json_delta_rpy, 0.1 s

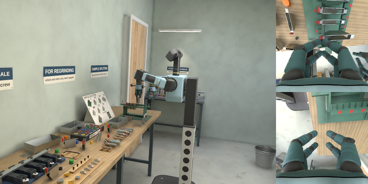R 349 -309 199, 0 0 -100, 100 -5 0, 21, tips 19 -19 131, 19 19 131, -19 19 131, -19 -19 131. L 440 -127 239, 1 -15 -99, 1 -99 15, 0, tips 19 7 130, 19 -9 130, -19 -4 130, -19 5 130. Base. Camera -247 2139 623, 29 -95 -14, -95 -30 5

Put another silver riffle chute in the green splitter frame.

{"left": {"position": {"x": -0.5, "y": -0.2, "z": -2.0}, "rotation": {"roll": -0.5, "pitch": -0.3, "yaw": 0.5}}}
